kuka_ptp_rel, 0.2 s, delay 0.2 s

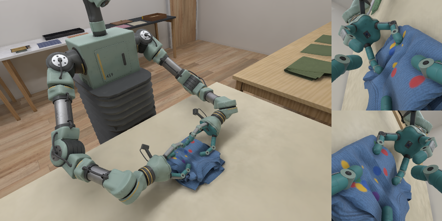R joints 47 26 -42 65 143 -83 3, 573 -51 47, 0 97 -26, 86 13 48, 75, tips 0 -45 147, 39 23 146, -39 23 147. L joints 45 21 -35 66 135 -87 8, 574 26 48, 0 -97 -26, -87 13 -48, 75, tips 0 45 146, 39 -23 146, -39 -23 147. Torso joints 281. Base. Camera 899 -369 601, -62 51 -59, 68 73 -8

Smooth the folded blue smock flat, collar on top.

R: PTP_REL {A1 0.69, A2 1.22, A3 -0.71, A4 2.82, A5 -0.71, A6 1.75, A7 2.04}
R: GRIP(77.9)
L: PTP_REL {A1 0.57, A2 0.88, A3 -0.40, A4 2.49, A5 -0.47, A6 0.69, A7 2.23}
L: GRIP(79.2)
